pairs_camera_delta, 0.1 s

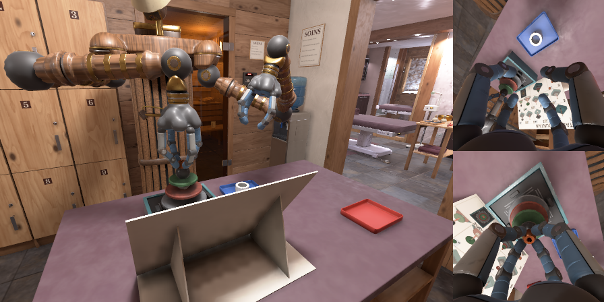R -140 33 662, -2 95 32, 75 -20 63, 22, tips 0 -19 179, 22 -1 178, 1 23 178, -20 0 177. L 102 -110 807, -31 94 14, 81 18 55, 72, tips 0 46 179, 46 0 179, 0 -46 179, -46 0 179. Base. Camera 469, 1 -95 -32

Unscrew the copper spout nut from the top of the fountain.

R: position x=+1 y=-1 z=+0 rotation rx=+0.2 ry=-21.5 rz=-7.5 grip=-15 thumb thumb_x=+0 thumb_y=+20 thumb_z=-12 index index_x=-28 index_y=+2 index_z=-17 middle middle_x=+0 middle_y=-28 middle_z=-17 ring ring_x=+22 ring_y=-2 ring_z=-13 | L: position x=+0 y=+0 z=+0 rotation rx=-0.1 ry=+0.0 rz=+0.1 grip=-1 thumb thumb_x=+0 thumb_y=+0 thumb_z=+0 index index_x=+0 index_y=+0 index_z=+0 middle middle_x=+0 middle_y=+0 middle_z=+0 ring ring_x=+0 ring_y=+0 ring_z=+0 | base forward=+0 left=+0 turn_left=+0.0
